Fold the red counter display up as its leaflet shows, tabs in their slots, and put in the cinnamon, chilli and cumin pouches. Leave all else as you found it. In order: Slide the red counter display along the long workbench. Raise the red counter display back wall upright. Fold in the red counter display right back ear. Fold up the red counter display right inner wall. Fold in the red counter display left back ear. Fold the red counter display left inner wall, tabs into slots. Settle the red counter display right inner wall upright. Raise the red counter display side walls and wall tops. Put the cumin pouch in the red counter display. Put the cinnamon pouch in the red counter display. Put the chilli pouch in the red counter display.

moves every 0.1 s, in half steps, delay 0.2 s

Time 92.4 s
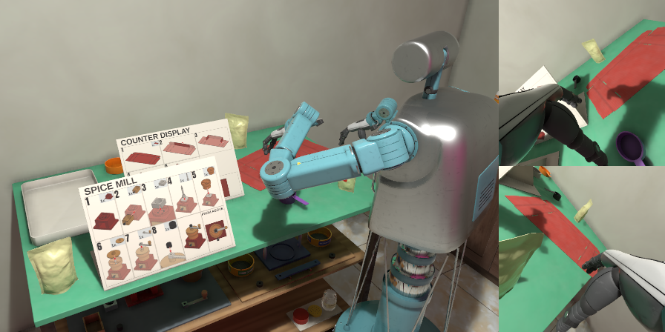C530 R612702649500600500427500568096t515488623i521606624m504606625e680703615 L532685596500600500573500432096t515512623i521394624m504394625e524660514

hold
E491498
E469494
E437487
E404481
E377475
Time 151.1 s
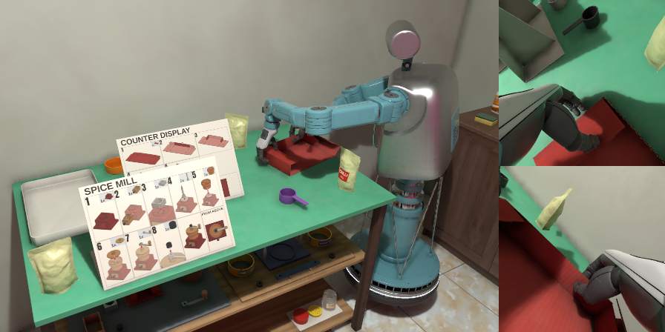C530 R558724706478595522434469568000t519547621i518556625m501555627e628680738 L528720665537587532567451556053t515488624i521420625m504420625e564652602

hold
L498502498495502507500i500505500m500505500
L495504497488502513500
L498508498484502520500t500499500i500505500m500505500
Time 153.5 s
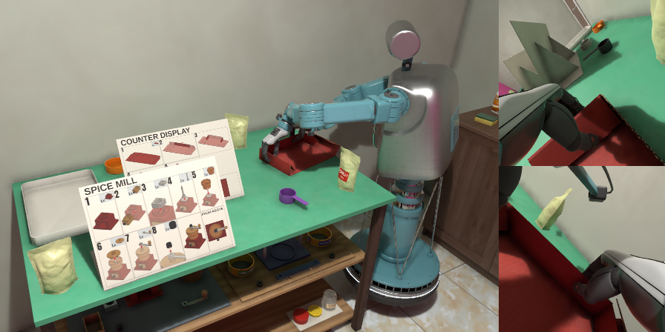C530 R558724706478595522434469568000t519547621i518556625m501555627e628680738 L527724664495600496577507564025t515484624i521444625m504444626e560653614

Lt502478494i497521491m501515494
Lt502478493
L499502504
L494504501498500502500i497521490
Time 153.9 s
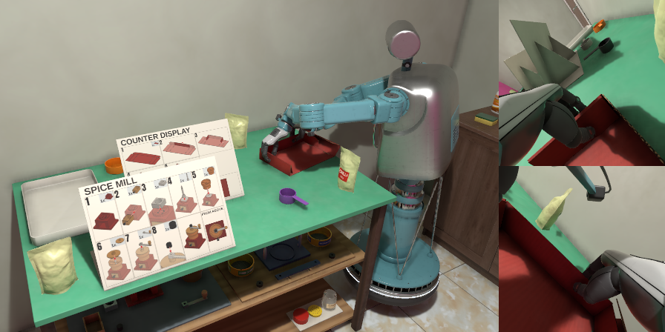C530 R558724706478595522434469569000t518547621i518556625m501555627e628680738 L526724663495600495577507564011t516473623i523448625m505447625e560653614

L491506498498500500500
L492506500502500498500
L494506499508500490500
L491504498515500485500t503475492i498517491m500510494
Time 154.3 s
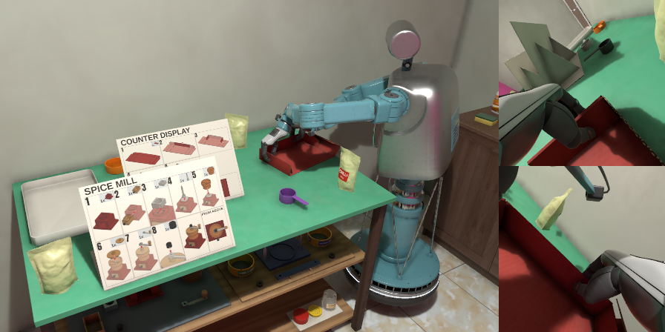C530 R558724706478595522434469568000t519547621i518556625m501555627e628680738 L525724663495600495577508564010t515475623i521450624m505450625e560653614

L491506496518500478500
L491506496520500476500
L489506494522500475500
L489506494522500477500t504473491i499514492m502508496e507496476
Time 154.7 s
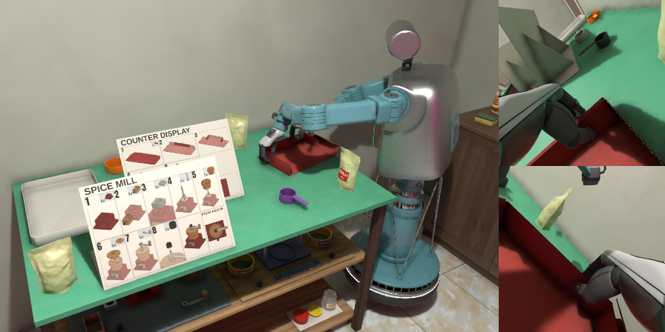C530 R558724706478595522434469568000t519547621i518556625m501555627e628680738 L525724662507600505577491564009t515476624i520452624m503451624e561653610

L491504498515500483500
Lt504471491i499512494m501505498
L496500499504500497500
hold
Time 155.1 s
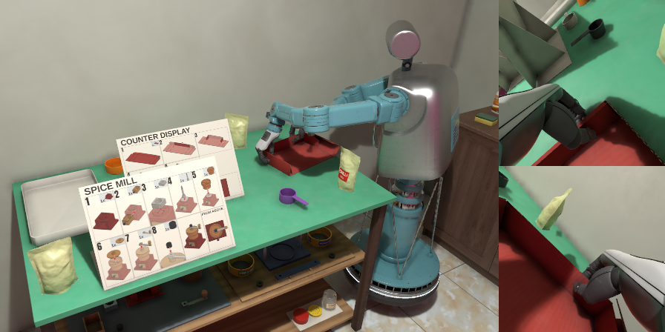C530 R558724706478595522434469568000t519547621i518556625m501555627e628680738 L524725662521596517574473561009t515477624i520454622m505453623e563653605

hold
L496500501
hold
Lt504468489i498514494m501509497
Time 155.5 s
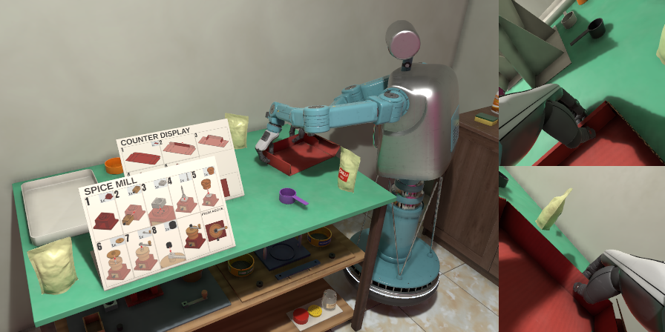C530 R558724706478595522434469569000t519547621i518556625m501555627e628680738 L524725662521596518574472561006t515475624i521454623m504453623e563653605

Li497517492
hold
hold
L498504500508500488500
